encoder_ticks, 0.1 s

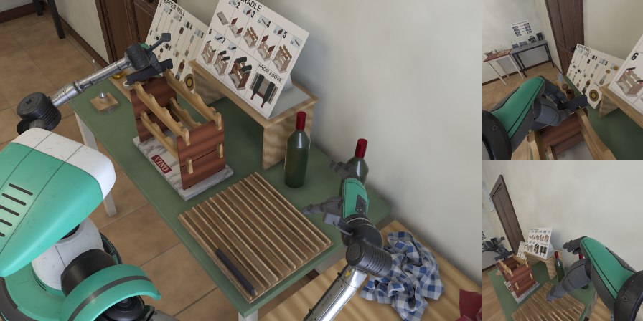R joints 68 56 -9 82 -65 79 -166, 511 -293 1315, -1 85 -53, 88 26 40, 96, tips 15 -12 123, 21 106 124, 4 106 125, -13 107 122, -28 104 102. L joints 92 72 -67 91 37 -91 100, 575 540 1149, 47 12 -88, -10 -98 -19, 8, tips 15 -33 125, 21 -56 125, 4 -55 125, -13 -51 122, -27 -52 109. Torso joints 262. Base. Camera -35 -736 2087, 42 56 -71, 79 -61 0
2817,2683,1942,2980,1307,2952,165,96,15,-12,123,21,106,124,4,106,125,-13,107,122,-28,104,102,3097,2864,1287,3087,2468,1010,3184,8,15,-33,125,21,-56,125,4,-55,125,-13,-51,122,-27,-52,109,262,0,0,2048

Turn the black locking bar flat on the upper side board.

2818,2683,1942,2980,1308,2952,165,96,15,-12,123,21,106,124,4,106,125,-13,107,122,-28,104,102,3090,2865,1285,3091,2464,1009,3192,0,14,-46,121,21,-48,123,4,-54,125,-12,-48,121,-27,-51,109,262,0,0,2048
